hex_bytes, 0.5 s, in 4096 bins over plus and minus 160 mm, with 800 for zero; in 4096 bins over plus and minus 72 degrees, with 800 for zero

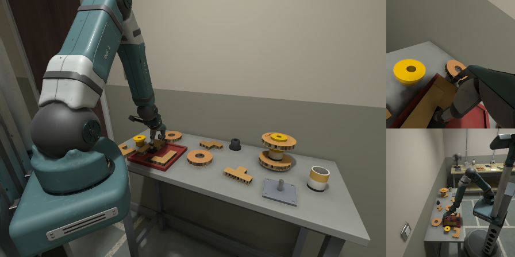R -179 408 801, -16 98 6, 42 1 91, 54, tips 15 0 124, 15 95 125, 6 43 72. Base. Camera 439, 0 38 92, 100 1 0

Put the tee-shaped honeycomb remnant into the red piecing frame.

8268027408008008006EA8008008008008008008007FE811800800800
